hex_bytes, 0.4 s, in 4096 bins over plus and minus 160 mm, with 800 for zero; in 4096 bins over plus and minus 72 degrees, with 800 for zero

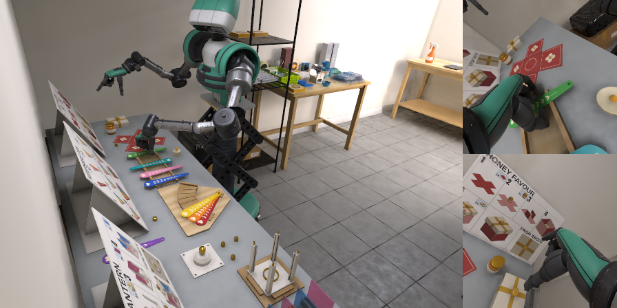R -594 539 1553, -28 95 -12, -84 -30 -45, 72, tips 15 -12 123, 15 106 124, 6 44 75, -10 40 67, -21 39 59. L -345 737 1284, -1 100 1, 52 1 -85, 19, tips 17 -23 106, 17 -71 108, 6 -43 74, -10 -40 66, -22 -39 59. Base. Camera 747, 3 49 87, 100 -6 0

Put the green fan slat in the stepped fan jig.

8008008008008008004148008008008008008008008008008008008008008008007FC7FF8058037F27F2E2D80C7BF80080C85E801800800800800800800800800800800800800
